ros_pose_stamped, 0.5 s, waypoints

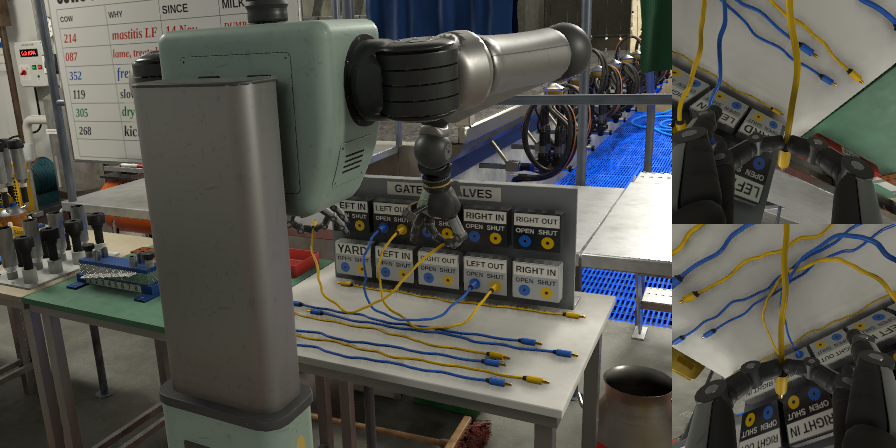R 528 -90 204, 30 2 -95, 38 91 14, 0, tips 0 -11 129, 23 77 146, 0 6 132, -23 77 145. L 533 251 201, 39 0 -92, -41 89 -18, 1, tips 0 12 129, 23 -76 146, 0 -7 131, -23 -76 146. Base. Camera -842 -633 668, 83 49 -27, 50 -87 -6
right_pose: {position: {x: 0.5275, y: -0.0899, z: 0.2041}, orientation: {x: 0.205, y: 0.967, z: 0.043, w: 0.148}}
right_gripper: {position: 0.0000}
right_thumb: {thumb_x: 0.0000, thumb_y: -0.0115, thumb_z: 0.1292}
right_index: {index_x: 0.0230, index_y: 0.0773, index_z: 0.1458}
right_middle: {middle_x: 0.0000, middle_y: 0.0062, middle_z: 0.1318}
right_ring: {ring_x: -0.0230, ring_y: 0.0774, ring_z: 0.1453}
left_pose: {position: {x: 0.5326, y: 0.2506, z: 0.2014}, orientation: {x: -0.226, y: 0.953, z: -0.048, w: 0.195}}
left_gripper: {position: 0.0011}
left_thumb: {thumb_x: 0.0000, thumb_y: 0.0121, thumb_z: 0.1290}
left_index: {index_x: 0.0230, index_y: -0.0764, index_z: 0.1457}
left_middle: {middle_x: 0.0000, middle_y: -0.0067, middle_z: 0.1310}
left_ring: {ring_x: -0.0230, ring_y: -0.0763, ring_z: 0.1456}
base: {forward: 0.0000, left: 0.0000, turn_left: 0.000}

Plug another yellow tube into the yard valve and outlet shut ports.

right_pose: {position: {x: 0.5802, y: -0.0357, z: 0.1934}, orientation: {x: 0.044, y: 0.986, z: 0.086, w: 0.138}}
right_thumb: {thumb_x: 0.0000, thumb_y: 0.0006, thumb_z: 0.1211}
right_index: {index_x: 0.0230, index_y: 0.0777, index_z: 0.1448}
right_middle: {middle_x: 0.0000, middle_y: -0.0138, middle_z: 0.1167}
right_ring: {ring_x: -0.0230, ring_y: 0.0777, ring_z: 0.1454}
left_pose: {position: {x: 0.5803, y: 0.2204, z: 0.1404}, orientation: {x: -0.060, y: 0.976, z: -0.085, w: 0.193}}
left_gripper: {position: 0.0000}
left_thumb: {thumb_x: 0.0000, thumb_y: -0.0058, thumb_z: 0.1171}
left_index: {index_x: 0.0230, index_y: -0.0774, index_z: 0.1457}
left_middle: {middle_x: 0.0000, middle_y: 0.0203, middle_z: 0.1092}
left_ring: {ring_x: -0.0230, ring_y: -0.0773, ring_z: 0.1456}
base: {forward: 0.0002, left: 0.0000, turn_left: 0.000}
